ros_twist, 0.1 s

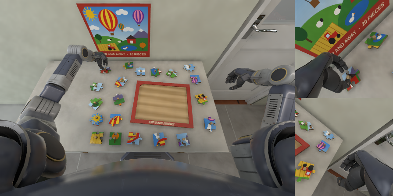R 442 -433 136, 0 0 -100, 100 0 0, 27, tips 15 26 124, 21 68 126, 4 68 125, -12 69 122, -28 70 109. L 657 295 45, 0 0 -100, -98 18 0, 26, tips 15 -26 124, 24 -67 125, 6 -67 125, -10 -40 66, -22 -39 60. Base. Head 0 62. Camera 98 0 635, 47 0 -88, 0 -100 0

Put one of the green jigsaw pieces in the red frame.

right_twist: {linear: {x: 0.000, y: 0.000, z: 0.000}, angular: {x: 0.00, y: 0.00, z: 0.00}}
right_gripper: {position: 0.027}
right_thumb: {thumb_x: 0.000, thumb_y: 0.000, thumb_z: 0.000}
right_index: {index_x: 0.000, index_y: 0.000, index_z: 0.000}
right_middle: {middle_x: 0.000, middle_y: 0.000, middle_z: 0.000}
right_ring: {ring_x: 0.000, ring_y: 0.000, ring_z: 0.000}
right_little: {little_x: 0.000, little_y: 0.000, little_z: 0.000}
left_twist: {linear: {x: 0.000, y: 0.000, z: 0.000}, angular: {x: 0.00, y: 0.00, z: 0.00}}
left_gripper: {position: 0.026}
left_thumb: {thumb_x: 0.000, thumb_y: 0.000, thumb_z: 0.000}
left_index: {index_x: 0.000, index_y: 0.000, index_z: 0.000}
left_middle: {middle_x: 0.000, middle_y: 0.000, middle_z: 0.000}
left_ring: {ring_x: 0.000, ring_y: 0.000, ring_z: 0.000}
left_little: {little_x: 0.000, little_y: 0.000, little_z: 0.000}
cmd_vel: {linear: {x: 0.000, y: 0.000}, angular: {z: 0.00}}
head: {pan: 0.00, tilt: 0.00}
